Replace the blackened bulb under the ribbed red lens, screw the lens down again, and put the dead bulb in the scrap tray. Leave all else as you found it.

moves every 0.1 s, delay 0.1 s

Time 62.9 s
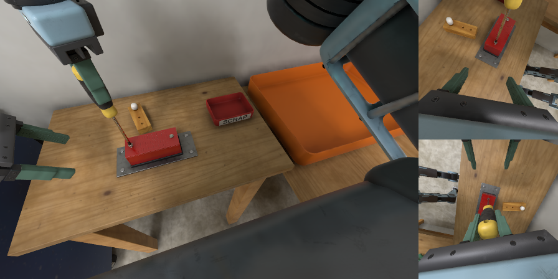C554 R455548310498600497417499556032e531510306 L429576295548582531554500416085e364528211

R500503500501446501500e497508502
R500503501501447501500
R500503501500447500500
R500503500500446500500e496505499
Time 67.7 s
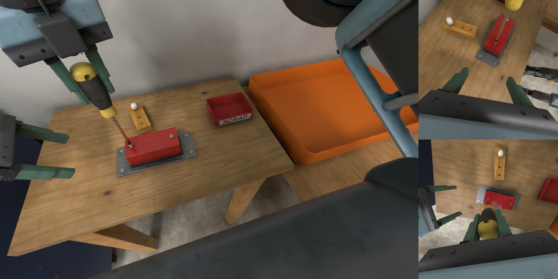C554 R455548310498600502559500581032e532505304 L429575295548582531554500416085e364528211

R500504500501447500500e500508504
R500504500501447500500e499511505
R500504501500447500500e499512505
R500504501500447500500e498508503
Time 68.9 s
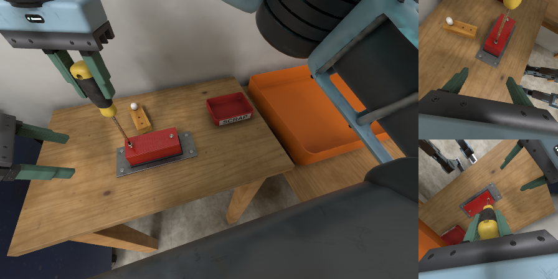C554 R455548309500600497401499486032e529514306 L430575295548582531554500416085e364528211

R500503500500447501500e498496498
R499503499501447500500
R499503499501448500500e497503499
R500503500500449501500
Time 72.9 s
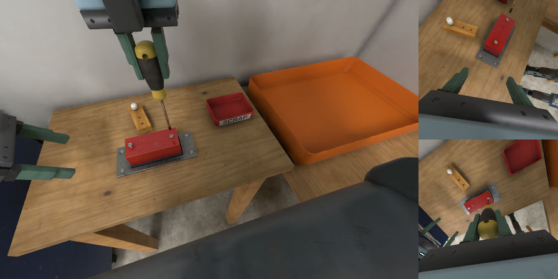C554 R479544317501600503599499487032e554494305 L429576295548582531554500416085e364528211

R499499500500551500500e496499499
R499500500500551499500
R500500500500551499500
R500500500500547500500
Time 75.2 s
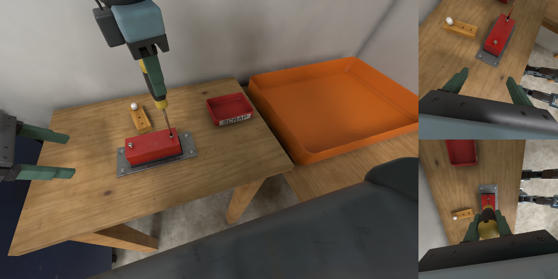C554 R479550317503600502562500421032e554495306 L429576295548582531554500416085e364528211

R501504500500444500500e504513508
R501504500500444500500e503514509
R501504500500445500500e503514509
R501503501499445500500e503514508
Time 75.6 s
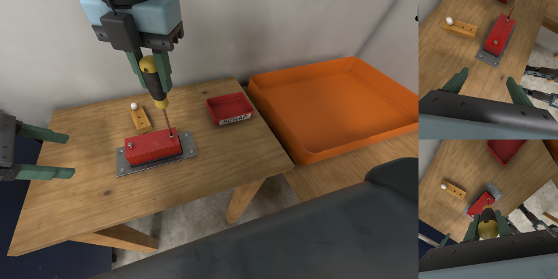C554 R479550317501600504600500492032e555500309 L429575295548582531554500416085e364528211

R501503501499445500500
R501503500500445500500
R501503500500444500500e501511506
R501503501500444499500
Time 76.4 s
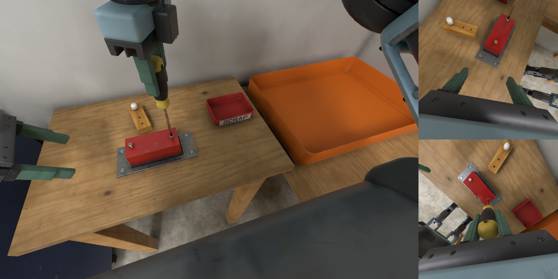C554 R479550317496600500500500600032e556511314 L429576295548582531554500416085e364528211

R501503500501445500500
R501503501501445499500e495510503
R500502501501444499500
R500502501501445499500e495507501
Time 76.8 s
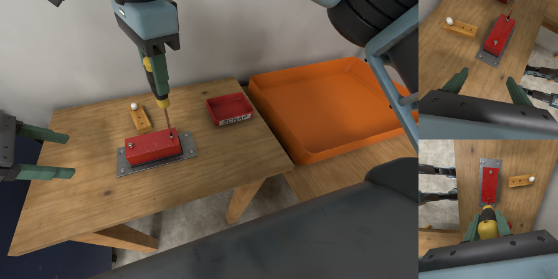C554 R479550316497600498427499568032e555516316 L429576295548582531554500416085e364528211

R501502501501445500500
R501502501501445500500
R501502500501445500500e495506501
R500502500501445500500e497497499
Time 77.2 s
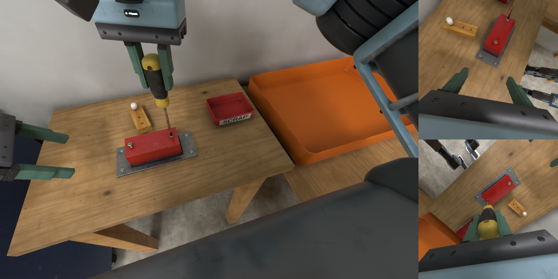C554 R479549316499600497400499493032e553518316 L430575295548582531554500416085e364528211

R500502500501444500500e498494498
R500503500501444499500e497495498
R500503500500448500500e498494498
R500503500500468500500
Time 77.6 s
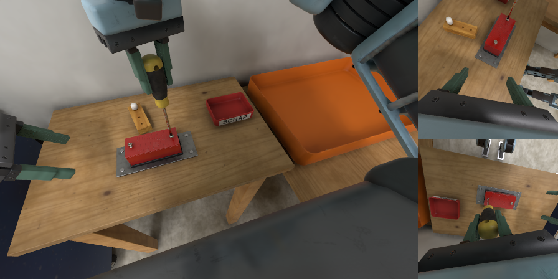C554 R479550316502600498438499422032e552516315 L429576295548582531554500416085e364528211

hold
R500503500500498499500
hold
hold
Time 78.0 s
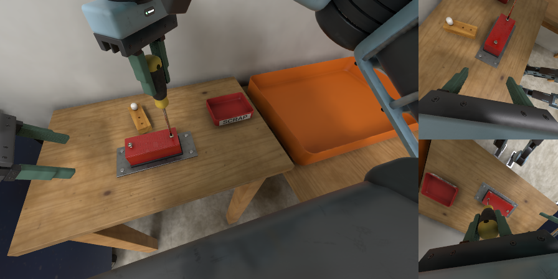C554 R479550316502600498454500411032e552515315 L429576295548582531554500416085e364528211

R501498500
R500495500499504500500e500490497
R500494500499523500500e504481494
R500497500500543500500e505484495
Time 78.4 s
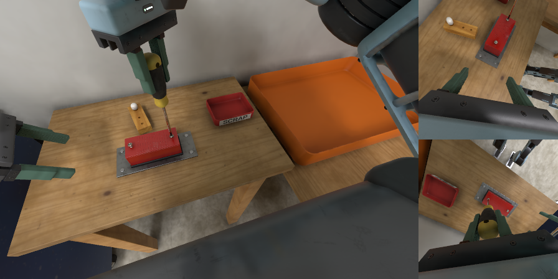C554 R479548316502600497441499419032e552511313 L429576295548582531554500416085e364528211

R500499501500552499500
R500500501500553499500e504491497
R500500500500554500500
R501499499500554500500e506489496
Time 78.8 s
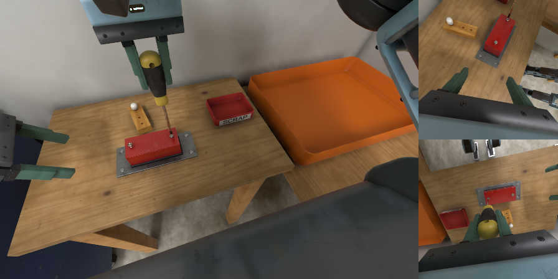C554 R479548316500600497401499485032e555507312 L429576295548582531554500416085e364528211

R501500500499552499500
R500500500499552499500
R500500500500552500500
R500499500500553500500
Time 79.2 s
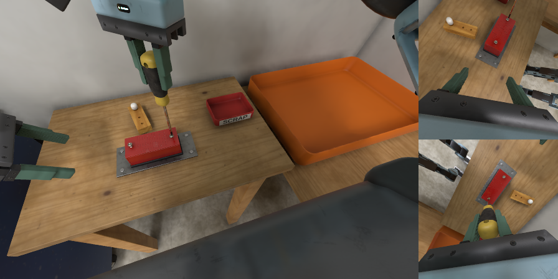C554 R479548316498600498420499560032e556504311 L430575295548582531554500416085e364528211

R500500500500554499500e502488494
R500500500500554499500
R500500499500554500500e501484491
R500500500499554500500
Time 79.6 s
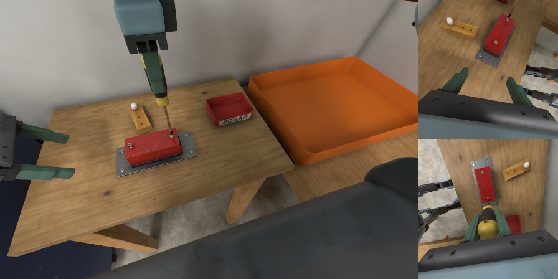C554 R479548316497600501489499599032e557498308 L430576295548582531554500416085e364528211

R500500500499554499500e498485490
R500500500500554499500
R499500500501554499500e496485489
R499500499500554500500
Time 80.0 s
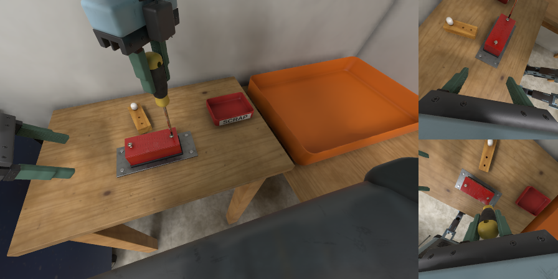C554 R479548316499600503565499576032e556492303 L430575295548582531554500416085e364528211

R500500500500554500500e495484487
R500500500500553500500
R499499500500553500500e495494494
R500500500500552500500e496501500
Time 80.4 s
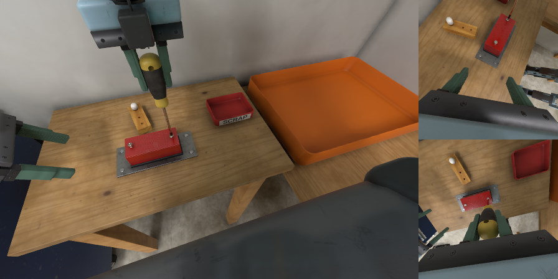C554 R479548317501600503600499496032e554487299 L430576295548582531554500416085e364528211

R500500500500551499500e497504503
R500500500500550499500
R500503500500530500500e499506505
R500507500500502501500e504516513
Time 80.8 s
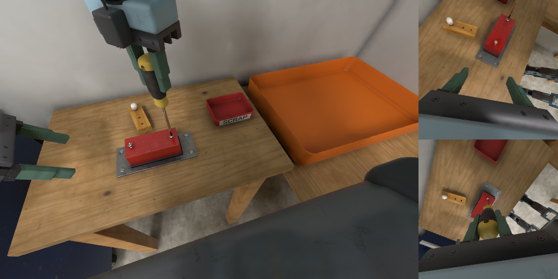C554 R479549317503600502583499444032e553488300 L430576295548582531554500416085e364528211

R501507501500476501500e506528522
R501504501499458500500e505530522
R501504501499450500500e504524516
R501504500500448500500e504517510
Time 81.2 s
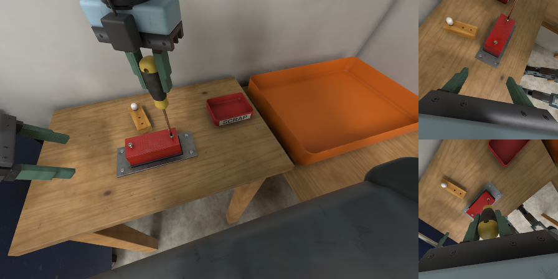C554 R479549317501600503600499493032e555498308 L429576295548582531554500416085e364528211

R501504500500447500500e503514508
R501504501500447500500e502514508
R501504501500447500500e502514508
R501504501500447500500e502509505
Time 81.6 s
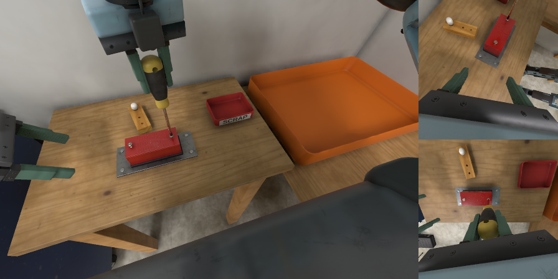C554 R479549317498600503575500566032e556504311 L429576295548582531554500416085e364528211

R501504500500447500500e501508504
R500504500500447499500e500510504
R500503500500447499500e498512505
R501503501500447500500
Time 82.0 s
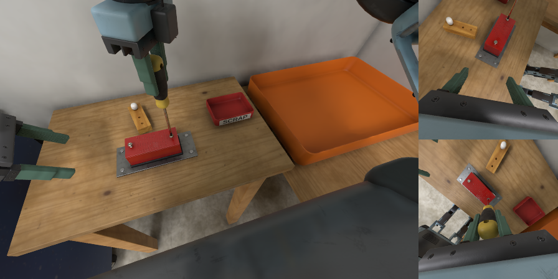C554 R479549316497600501508499600032e557507313 L429575295548582531554500416085e364528211

R501503501500446500500e500513505
R501503500501447500500
R500503500501447500500e496509503
R500503501501447499500
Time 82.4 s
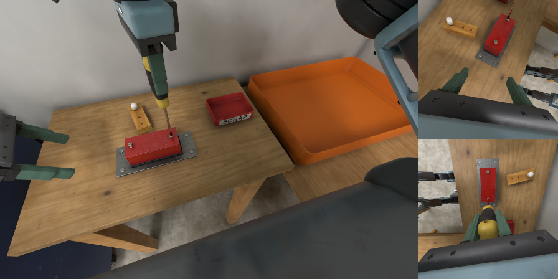C554 R479549316496600499435499576032e556512314 L429575295548582531554500416085e364528211

R500503501501447500500
R501503501501447500500e497508502
R500503500501446500500e498498499
R500503500501447500500e497498499
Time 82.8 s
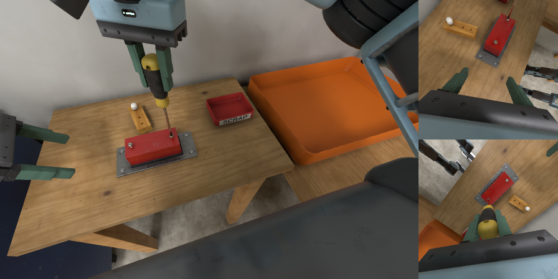C554 R479549316498600497400499508032e554514315 L429575295548582531554500416085e364528211

R500503500501447500500e496498499
R500503500500446500500e496495498
R500503500500447500500
R500503500501448500500e496505501
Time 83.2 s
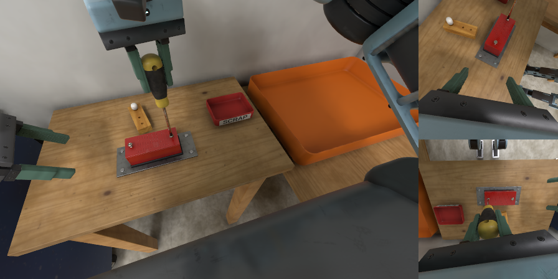C554 R479549316501600497424499435032e553514314 L429576295548582531554500416085e364528211

R500503500500462500500
R500503500500483500500
hold
hold
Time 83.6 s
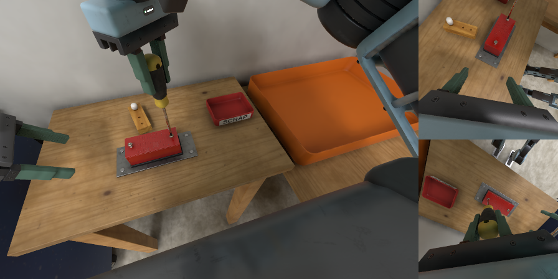C554 R479549316502600498450499414032e552514315 L429575295548582531554500416085e364528211

R500499500
R500495500500503499500e500492497
R500494500500522499500e502482494
R500497500500543500500e505481494
R500499500500552500500
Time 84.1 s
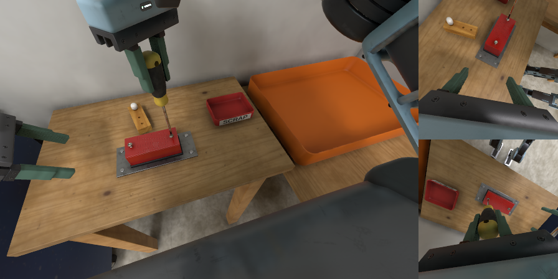C554 R479548316502600498431500427032e553509313 L430575295548582531554500416085e364528211

R500500501499554500500e505491497
R500500500499554500500
R500500500500554499500e505488495
R500500500500553499500
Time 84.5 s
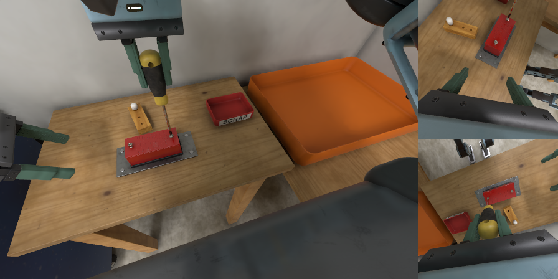C554 R479548316499600497400499500032e555505311 L429576295548582531554500416085e364528211

R500499500500551499500
R501500500500552499500
R500500500500553500500
R500500500500554500500e503487493
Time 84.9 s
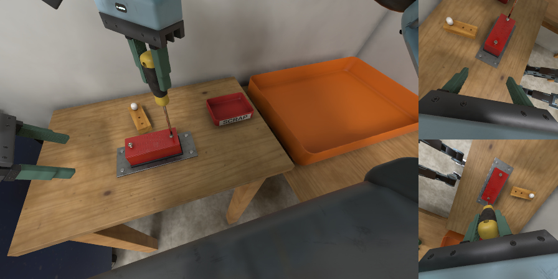C554 R479548317498600499429499571032e557501310 L429576295548582531554500416085e364528211

R500500499499554500500
R500500499499554499500e500485491
R500500500500554499500
R500499500500554499500e498484489
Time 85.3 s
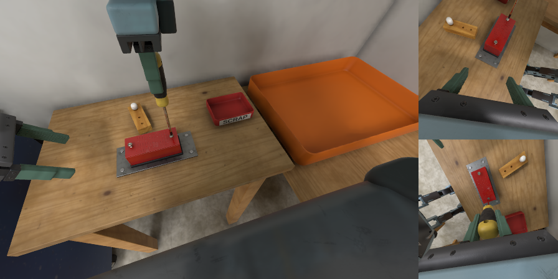C554 R479548316497600501504500600032e557495306 L429575295548582531554500416085e364528211

R500500500500553500500
R500500500500554500500e496485488
R500500499500554500500
R499500500500553499500
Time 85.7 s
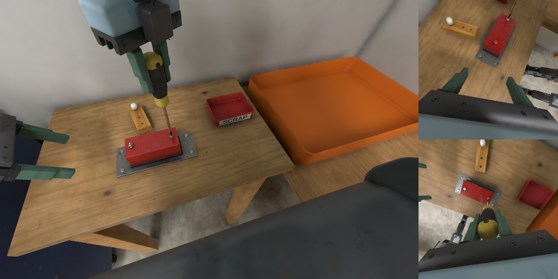C554 R479548316499600503575499566032e555488301 L430575295548582531554500416085e364528211

R499500500500551499500
R500500500500551500500e497498498
R500500500500551500500e499504504
R500500501500551500500e498506505
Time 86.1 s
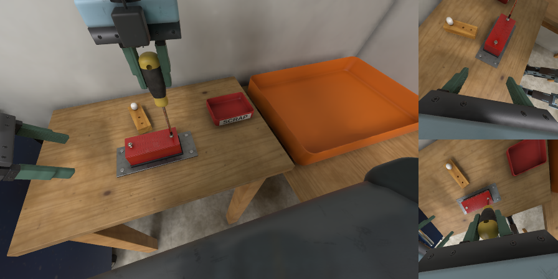C554 R479548316501600503600499494032e553487299 L430575295548582531554500416085e364528211

R500500500500551499500
R500503500500533500500e498503502
R499506500500505500500e502512510
R501507500500478500500e505524519
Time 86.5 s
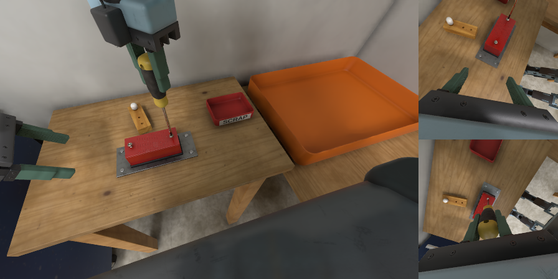C554 R479549317502600502581499441032e553490301 L430575295548582531554500416085e364528211

R501505500500459501500e506525519
R501505501499450501500e506521515
R501504501499447500500e504516511
R501504500500447500500e503515510
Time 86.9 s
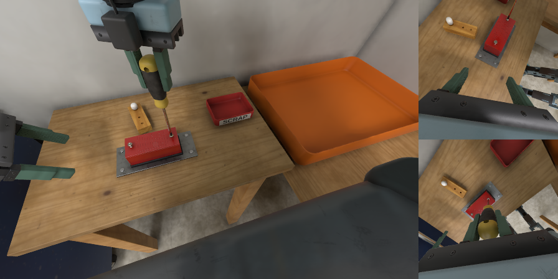C554 R479549317500600503600500497032e555498307 L429575295548582531554500416085e364528211

R501504500500447500500e503515509
R501504500500446500500e502514508
R501504501500446500500e502513507
R501504501500447500500e501511506
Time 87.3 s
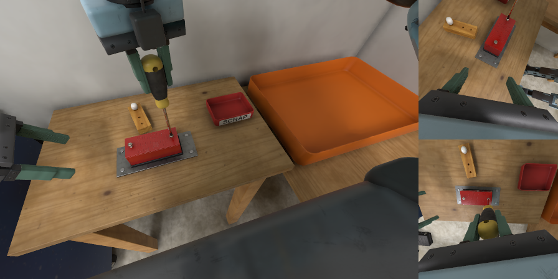C554 R479549316498600503572499569032e557503311 L429576295548582531554500416085e364528211

R500504501500447499500e500509504
R500504500500447499500e499509504
R501504500501446500500e499511505
R501504500500446500500e499512505
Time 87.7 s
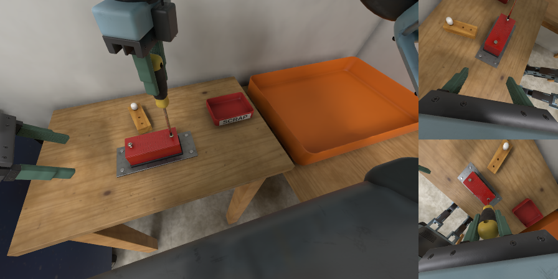C554 R479549317497600501502499600032e557507312 L429576295548582531554500416085e364528211

R501503501500447500500e497513505
R500503501501446500500
R500503500501446500500e496511504
R500503500501446500500
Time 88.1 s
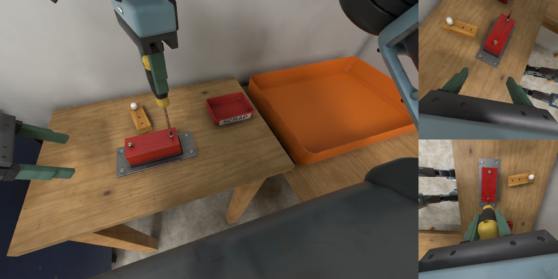C554 R479549316497600498430499571032e556512314 L430575295548582531554500416085e364528211

R500503501501447500500
R500503501500447500500e495509502
R500503501500447500500e497499499
R500503500501446500500e498495498
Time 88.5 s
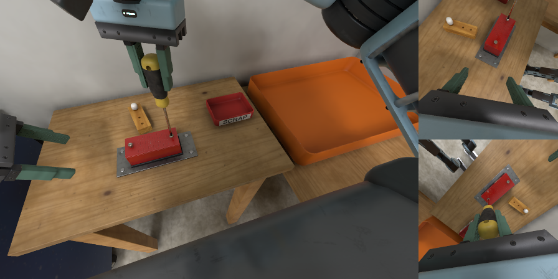C554 R479549317499600497400499501032e554514315 L430576295548582531554500416085e364528211

R500503499501446500500e498495498
R500503500501447500500e498496498
R500503500500446500500
R500503500500460500500e497504501
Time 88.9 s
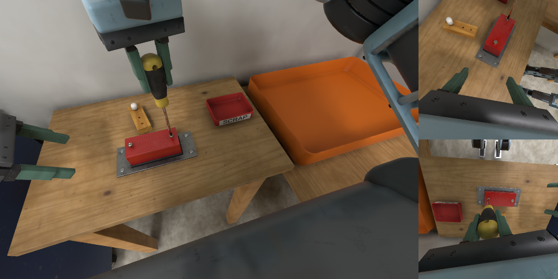C554 R479549316501600497429499430032e552513314 L430575295548582531554500416085e364528211

R500503500500481500500
hold
hold
hold
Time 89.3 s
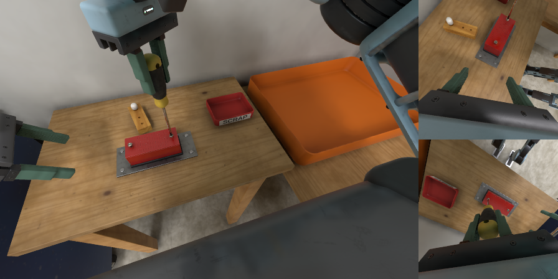C554 R479549316502600498450499414032e552513314 L429575295548582531554500416085e364528211

R500499500
R500495500500503500500
R500494500500522500500
R500497500500543499500e503491497
R501500500499552499500
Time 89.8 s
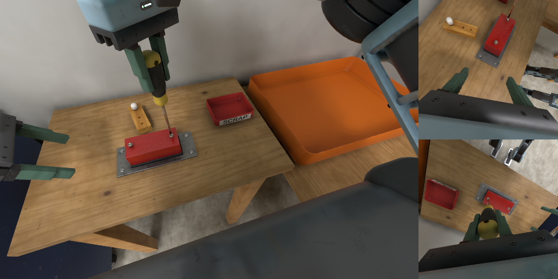C554 R479548316502600498431499427032e553511313 L429575295548582531554500416085e364528211

R500500500500553500500e506490497
R500500500500553500500
R500499500500554499500e505490496
R500500500499554499500
